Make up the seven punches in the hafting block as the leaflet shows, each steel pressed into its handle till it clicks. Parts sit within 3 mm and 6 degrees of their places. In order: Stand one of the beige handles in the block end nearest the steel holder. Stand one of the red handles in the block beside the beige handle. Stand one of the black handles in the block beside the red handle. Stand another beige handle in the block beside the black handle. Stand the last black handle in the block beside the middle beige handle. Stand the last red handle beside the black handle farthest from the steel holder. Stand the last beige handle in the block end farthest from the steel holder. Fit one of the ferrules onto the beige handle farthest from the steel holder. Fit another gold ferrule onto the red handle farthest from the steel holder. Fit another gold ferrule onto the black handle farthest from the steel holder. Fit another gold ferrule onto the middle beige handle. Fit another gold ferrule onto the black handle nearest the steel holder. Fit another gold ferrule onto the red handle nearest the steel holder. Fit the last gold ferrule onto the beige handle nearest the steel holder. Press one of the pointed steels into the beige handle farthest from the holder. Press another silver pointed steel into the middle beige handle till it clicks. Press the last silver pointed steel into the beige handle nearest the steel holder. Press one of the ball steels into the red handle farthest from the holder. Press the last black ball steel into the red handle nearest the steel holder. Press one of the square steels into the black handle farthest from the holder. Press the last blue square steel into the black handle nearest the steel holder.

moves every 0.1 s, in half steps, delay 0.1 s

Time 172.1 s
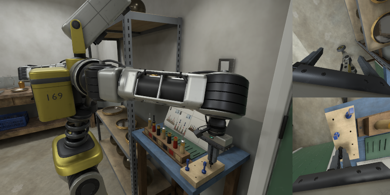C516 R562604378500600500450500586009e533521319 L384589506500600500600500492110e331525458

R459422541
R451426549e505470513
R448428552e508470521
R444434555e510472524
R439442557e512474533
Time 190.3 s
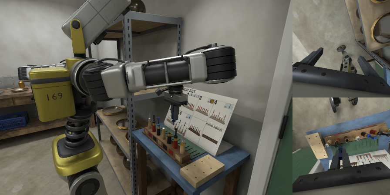C516 R528579415501600499451501587008e539509346 L384589506500600500600500492110e331525458

R486554522
R497540507
R500520500
R500508500
hold
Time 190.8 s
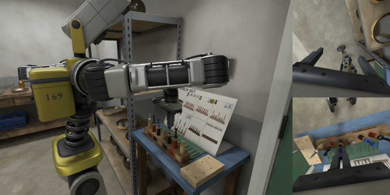C516 R526588418500600500451500587008e540513350 L384589506500600500600500492110e331524458

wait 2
R501502498
R501508498
R501512498
R502512501
R500512500
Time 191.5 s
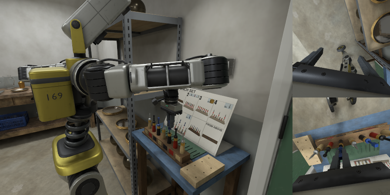C516 R526590418501600500451500587008e540515350 L384589506500600500600500492110e331524458

R500512500
R500512500
R500512500
R500514500
R501516498
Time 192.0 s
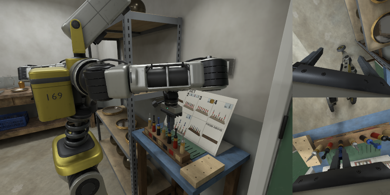C516 R526593418501600500451500587008e540516351 L384589506500600500600500492110e331524458

R501516498
R499516497
R499518497
R501522498
R501524498
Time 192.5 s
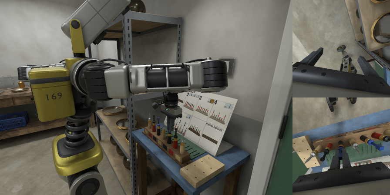C516 R526594418501600501451500587008e540517351 L384589506500600500600500492110e331524458

R501522498
R499522497
hold
hold
R501512498
R501502498499500502520
